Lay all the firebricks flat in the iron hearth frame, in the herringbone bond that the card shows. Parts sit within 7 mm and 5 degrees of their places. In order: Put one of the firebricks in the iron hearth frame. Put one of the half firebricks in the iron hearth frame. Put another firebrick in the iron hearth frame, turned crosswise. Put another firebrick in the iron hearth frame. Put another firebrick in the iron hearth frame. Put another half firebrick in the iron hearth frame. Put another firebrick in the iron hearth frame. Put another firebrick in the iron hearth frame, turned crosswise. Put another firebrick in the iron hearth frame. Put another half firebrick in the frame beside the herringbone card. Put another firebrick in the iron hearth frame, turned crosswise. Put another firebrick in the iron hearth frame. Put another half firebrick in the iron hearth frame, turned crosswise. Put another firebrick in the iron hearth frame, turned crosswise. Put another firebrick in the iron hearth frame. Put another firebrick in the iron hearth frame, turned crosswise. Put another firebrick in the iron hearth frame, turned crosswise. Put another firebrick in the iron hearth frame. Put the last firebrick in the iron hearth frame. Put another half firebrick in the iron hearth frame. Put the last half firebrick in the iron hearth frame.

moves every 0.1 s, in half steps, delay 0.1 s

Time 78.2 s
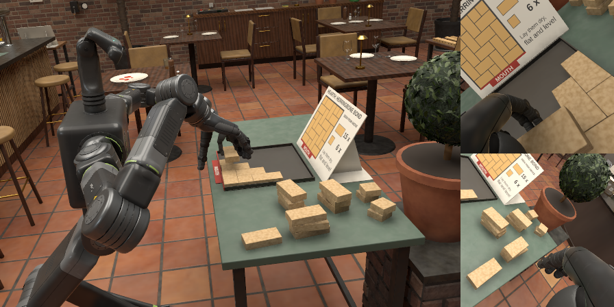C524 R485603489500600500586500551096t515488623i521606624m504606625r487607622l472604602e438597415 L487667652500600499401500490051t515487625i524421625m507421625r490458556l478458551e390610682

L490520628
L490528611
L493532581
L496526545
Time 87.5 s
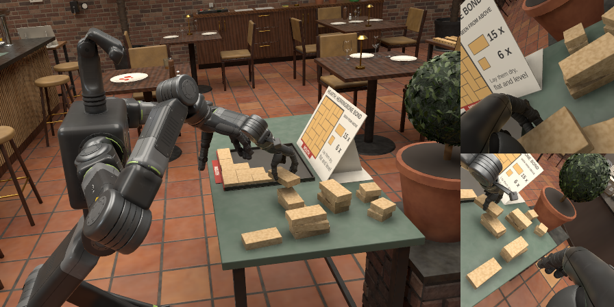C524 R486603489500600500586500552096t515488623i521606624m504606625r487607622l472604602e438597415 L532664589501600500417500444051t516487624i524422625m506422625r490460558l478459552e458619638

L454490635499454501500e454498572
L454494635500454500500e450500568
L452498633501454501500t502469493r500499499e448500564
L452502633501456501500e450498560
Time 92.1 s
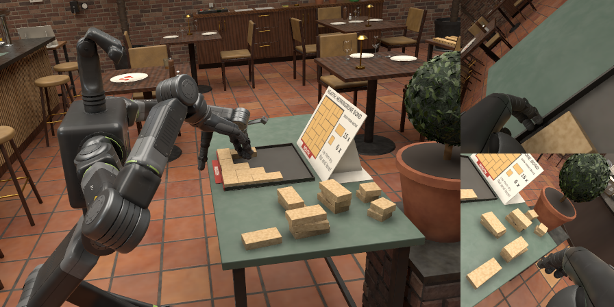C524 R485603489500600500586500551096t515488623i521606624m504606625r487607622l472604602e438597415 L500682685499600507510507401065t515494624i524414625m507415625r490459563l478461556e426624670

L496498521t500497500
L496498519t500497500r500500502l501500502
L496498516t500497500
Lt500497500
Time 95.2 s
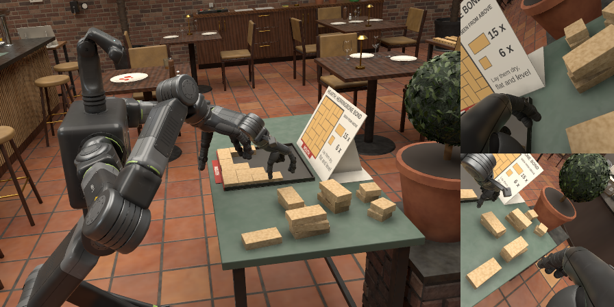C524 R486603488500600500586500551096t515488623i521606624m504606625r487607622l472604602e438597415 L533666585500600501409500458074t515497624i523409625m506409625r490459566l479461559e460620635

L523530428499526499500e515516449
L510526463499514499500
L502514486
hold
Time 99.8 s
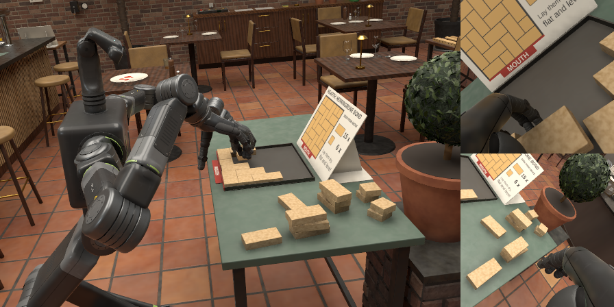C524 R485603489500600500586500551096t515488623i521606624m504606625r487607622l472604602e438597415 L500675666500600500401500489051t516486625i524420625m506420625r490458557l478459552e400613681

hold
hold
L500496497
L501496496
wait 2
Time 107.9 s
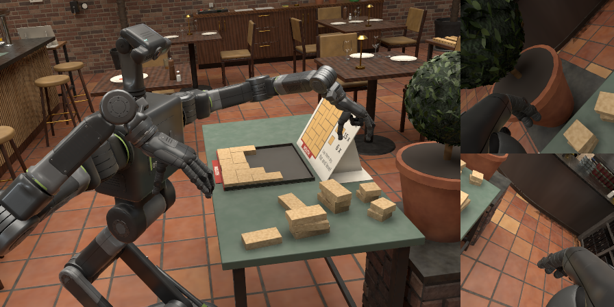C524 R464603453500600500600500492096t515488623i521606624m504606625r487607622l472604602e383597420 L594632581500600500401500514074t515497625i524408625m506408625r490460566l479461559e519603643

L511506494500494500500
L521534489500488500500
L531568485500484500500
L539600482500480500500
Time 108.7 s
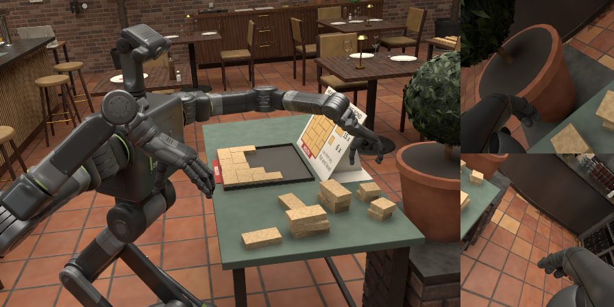C524 R464603453500600500600500492096t515488623i521606624m504606625r487607622l472604602e383597420 L605660576499600500400499495074t515497625i524408625m506408625r490460566l479461559e525613630

L517572491500490497500
L508540497
hold
hold
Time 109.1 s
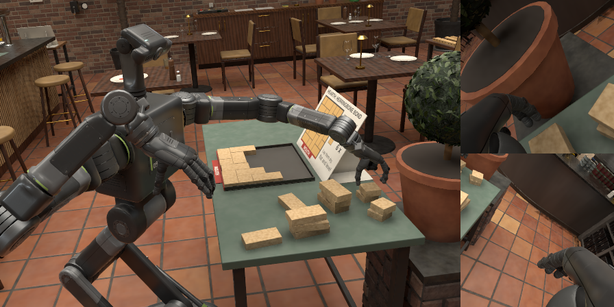C524 R464603453500600500600500492096t515488623i521606624m504606625r487607622l472604602e383597420 L608673574500600500401500489074t515497625i524408625m506408625r490460566l479461559e526617626

hold
hold
hold
L499496501
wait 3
L499518501t500498500i500503500m500503500
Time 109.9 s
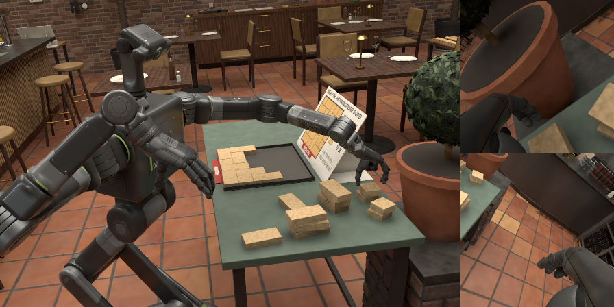C524 R464603453500600500600500492096t515488623i521606624m504606625r487607622l472604602e383597420 L608673574500600500401500489074t515497625i524408625m506408625r490460566l479461559e526617626

L497534503500498500500t500492500i500509500m500508500
L497536503t500488500i500512500m500512500
L499518501t500489500i500512500m500512500
Lt500490500i500510500m500511500
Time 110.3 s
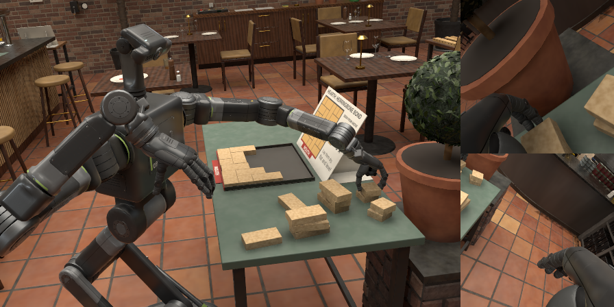C524 R464603453500600500600500492096t515488623i521606624m504606625r487607622l472604602e383597420 L608678574500600500401500488055t515488625i524418625m506418626r490460566l479461559e526620625

Lt500497500i500502500m500502500
Lt501484498i499506499m500506498r500499498l500500498
L499502501t502472494i499511498m500511496r500500497
Lt502470493i499514498m499513496r500500497l501500497
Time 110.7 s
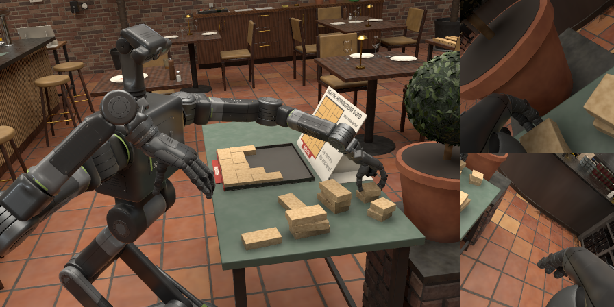C524 R464603453500600500600500492096t515488623i521606624m504606625r487607622l472604602e383597420 L608678574500600500401500488052t515487625i524420625m506420625r490459565l479461558e526620625

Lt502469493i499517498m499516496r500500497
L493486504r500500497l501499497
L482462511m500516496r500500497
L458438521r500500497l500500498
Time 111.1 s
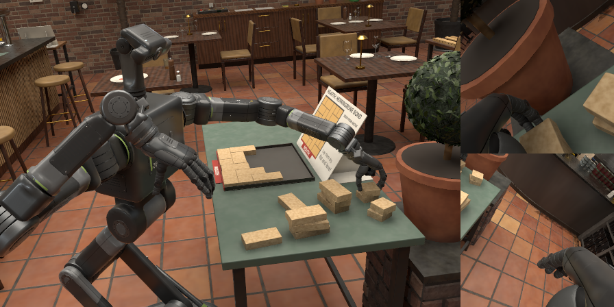C524 R465603453500600500600500492096t515488623i521606624m504606625r487607622l472604602e383597420 L607676575500600500401500488051t515487624i524421626m506421625r490460561l479460555e525619627

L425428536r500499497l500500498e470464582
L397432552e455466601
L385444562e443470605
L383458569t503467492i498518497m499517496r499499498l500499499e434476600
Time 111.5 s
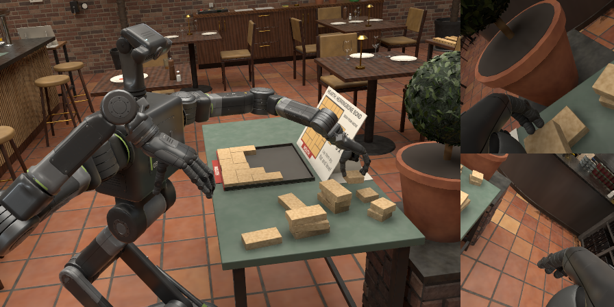C524 R464603453500600500600500492096t515488623i521606624m504606625r487607622l472604602e383597420 L589664584501600500401501488015t516463620i523434624m506433622r490459558l479460553e517613645

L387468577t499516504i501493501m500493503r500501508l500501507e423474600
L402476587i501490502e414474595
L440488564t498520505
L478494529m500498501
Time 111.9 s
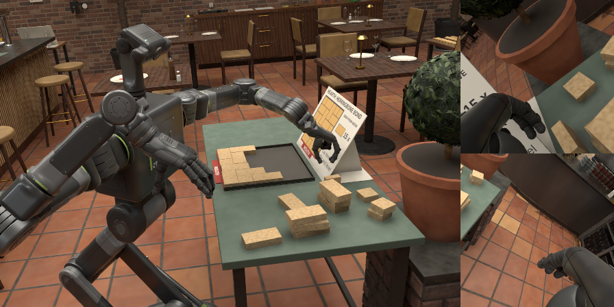C524 R464603453500600500600500492096t515488623i521606624m504606625r487607622l472604602e383597420 L572659598501600500401501488033t516475624i524428625m506428625r490460565l479461559e505609660

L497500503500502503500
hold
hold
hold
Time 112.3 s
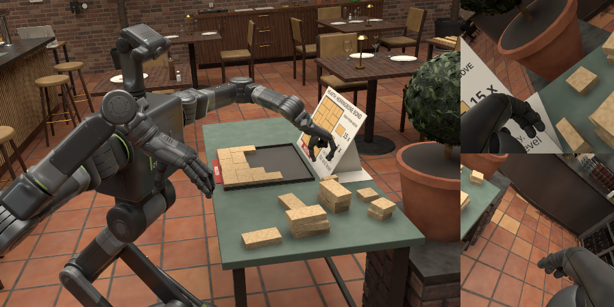C524 R464603453500600500600500492096t515488623i521606624m504606625r487607622l472604602e383597420 L571659600500600500401500489038t515480624i524427625m506427625r490460566l479461560e502608663

L505500491514496502500t500501500i500499500m500499500
L511504483530492503500t500507500i500493500m500493500
L515508475538490506500t500512500i500488500m500488500
L516512477537490507500t500516500i500484500m500484500
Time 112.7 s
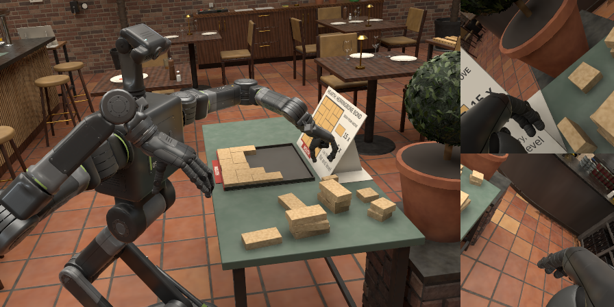C524 R464603453500600500600500492096t515488623i521606624m504606625r487607622l472604602e383597420 L572660598498599512401500486046t515483624i524423625m506423625r490460566l479461560e507609659

L515514478536490506500
L513514480534490505500
L513516480533492506500
L513520480531492507500
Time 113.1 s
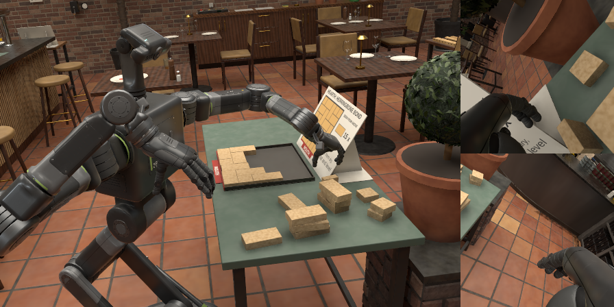C524 R464603453500600500600500492096t515488623i521606624m504606625r487607622l472604602e383597420 L575663594492592537402500478073t515497624i524409625m506409625r490460566l479461560e519612642

L515524478531494507500
L513526480529494508500
L515530481529494508500
L512530484524494506500
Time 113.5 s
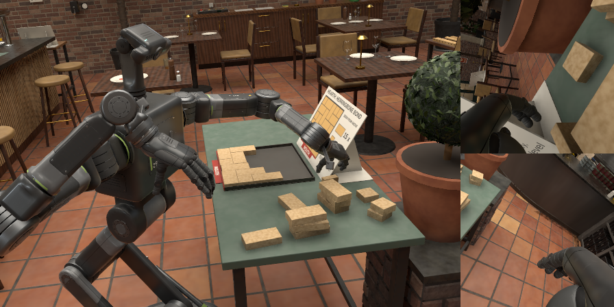C524 R464603453500600500600500492096t515488623i521606624m504606625r487607622l472604602e383597420 L577667591486584553403500474073t515497624i524409625m506409625r490460566l479461560e524615631

L507520490516496504500
L503508497
hold
hold
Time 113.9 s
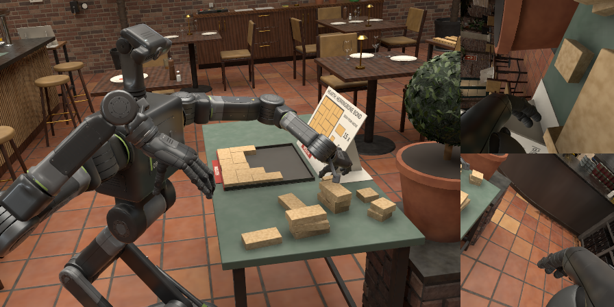C524 R464603453500600500600500492096t515488623i521606624m504606625r487607622l472604602e383597420 L579670590482578560404500472073t515497624i524409625m506409625r490460566l479461560e527617622

hold
hold
hold
L499500501
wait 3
L500510506
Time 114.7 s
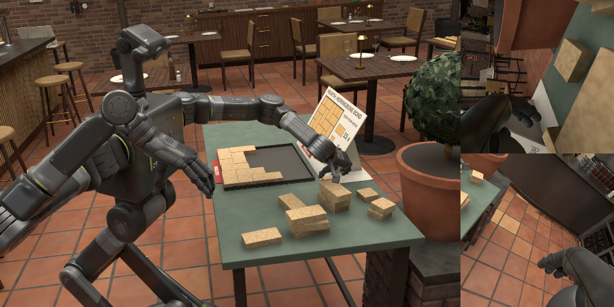C524 R464603453500600500600500492096t515488623i521606624m504606625r487607622l472604602e383597420 L579671590482578560404500472073t515497624i524409625m506409625r490460566l479461560e527617622

L497520509e500504500
L496526513e499504504
L496522510501502499500
L497520509
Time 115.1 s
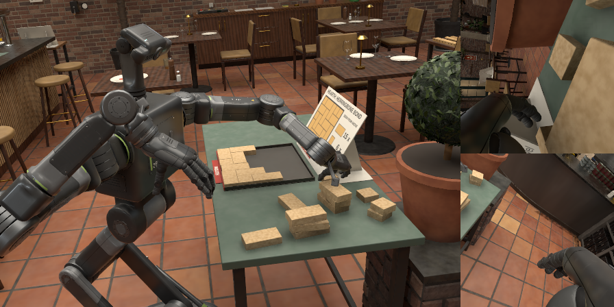C524 R464603453500600500600500492096t515488623i521606624m504606625r487607622l472604602e383597420 L578675592483578561404500472073t515497624i524409625m506409625r490460566l479461560e526618623

L497514506500500500500
L499506504
hold
L499500501
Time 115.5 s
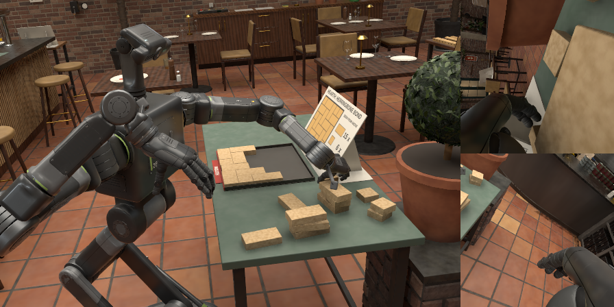C524 R464603453500600500600500492096t515488623i521606624m504606625r487607622l472604602e383597420 L578677592483578561404500472073t515497624i524409625m506409625r490460566l479461560e526619623

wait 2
Lt500493500i500506500m500506500
L499500501t500488500i500512500m500511500
Lt500487500i500512500m500512500
Lt500489500i500512500m500512500
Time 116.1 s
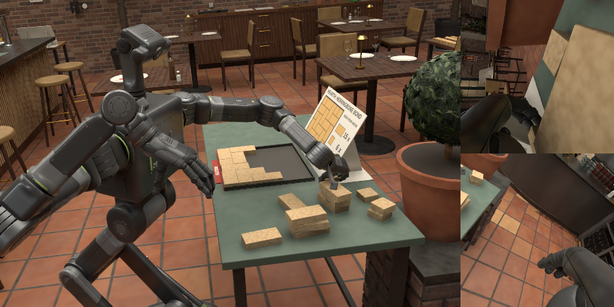C524 R464603453500600500600500492096t515488623i521606624m504606625r487607622l472604602e383597420 L578678592483578561404500472057t515489624i524418625m506417625r490460566l479461560e526619623

Lt500496500i500501500m500501500
Lt501484498i499506499m500505498r500499498l500499498
Lt502471494i499511498m500510496r500500497l501500497
Lt502470494i499513498m500512497l501500497
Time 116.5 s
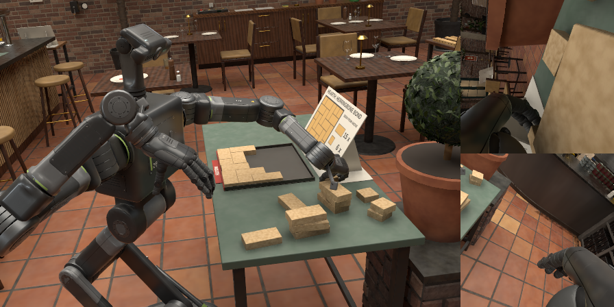C524 R464603453500600500600500492096t515488623i521606624m504606625r487607622l472604602e383597420 L578678592483578561404500472052t515487624i524420625m506419625r490459565l479461558e526619623

Lt503469493i499517498m500516497r500500497l501500497
Lm499516496r499500497
Ll500500498
Li498517497r500500497l500500498
L499496501
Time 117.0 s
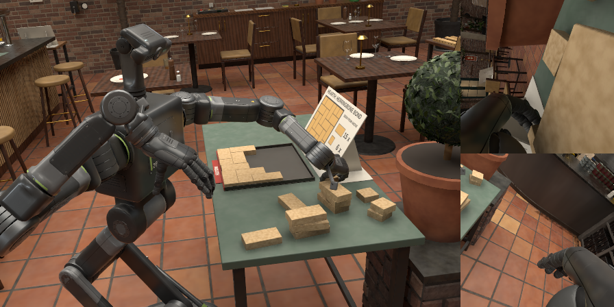C524 R464603453500600500600500492096t515488623i521606624m504606625r487607622l472604602e383597420 L578678592483578561404500472051t515486624i524420626m506420625r490460560l479461555e526619624

L499490501m500515496r500499497l500499498
L496482502
L493476502496500499500
L489472500494500497500r500499499l500499499
